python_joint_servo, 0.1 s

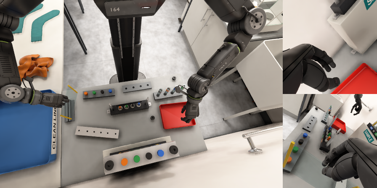R joints -16 64 -7 89 109 -69 -88, 318 -383 180, -12 12 -99, 25 96 8, 0, tips 13 32 104, 20 45 105, 6 45 105, -8 34 48, -18 34 43. L joints 57 53 -92 102 26 -46 67, 511 203 193, 0 0 -100, -98 17 0, 20, tips 13 -23 104, 20 -56 106, 6 -56 105, -8 -34 55, -18 -33 50. Torso joints 928. Base. Camera 591 -86 829, -34 14 -93, 20 98 8
right.servo_j([-0.276, 1.115, -0.119, 1.552, 1.905, -1.208, -1.543])
right.gripper.move(0.000)
right.move_thumb(0.013, 0.032, 0.104)
right.move_index(0.020, 0.045, 0.105)
right.move_middle(0.006, 0.045, 0.105)
right.move_ring(-0.008, 0.034, 0.048)
right.move_little(-0.018, 0.034, 0.043)
left.servo_j([0.992, 0.920, -1.605, 1.787, 0.454, -0.799, 1.162])
left.gripper.move(0.020)
left.move_thumb(0.013, -0.023, 0.104)
left.move_index(0.020, -0.056, 0.106)
left.move_middle(0.006, -0.056, 0.105)
left.move_ring(-0.008, -0.034, 0.055)
left.move_little(-0.018, -0.033, 0.050)
torso.move(0.928)
base.move(0.000, 0.000, 0.000)

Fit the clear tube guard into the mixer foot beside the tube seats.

right.servo_j([-0.276, 1.115, -0.119, 1.554, 1.903, -1.209, -1.541])
right.move_thumb(0.014, 0.041, 0.101)
right.move_index(0.018, 0.040, 0.104)
right.move_middle(0.005, 0.040, 0.103)
right.move_ring(-0.008, 0.035, 0.047)
left.move_index(0.020, -0.056, 0.105)
left.move_little(-0.018, -0.033, 0.049)
